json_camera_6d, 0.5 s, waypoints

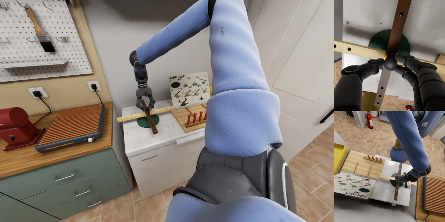R -154 -22 839, 2 80 60, 85 -33 41, 23, tips 0 -23 176, 15 23 178, -15 22 177. Base. Head -49 35. Camera 589, 0 -82 -58
{"arm": {"position": [-0.154, -0.022, 0.839], "rotation": [-0.523, -0.504, 0.687, 0.852, -0.327, 0.408], "gripper": 0.023, "thumb": [0.000, -0.023, 0.176], "index": [0.015, 0.023, 0.178], "middle": [-0.015, 0.022, 0.177]}, "base": [0.000, 0.000, 0.000], "head": [-0.848, 0.612]}

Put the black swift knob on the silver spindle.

{"arm": {"position": [-0.154, -0.021, 0.841], "rotation": [-0.182, -0.579, 0.795, 0.983, -0.129, 0.131], "gripper": 0.007, "thumb": [0.000, 0.004, 0.164], "index": [0.015, 0.002, 0.170], "middle": [-0.015, 0.001, 0.169]}, "base": [0.000, 0.000, 0.000], "head": [-0.847, 0.612]}
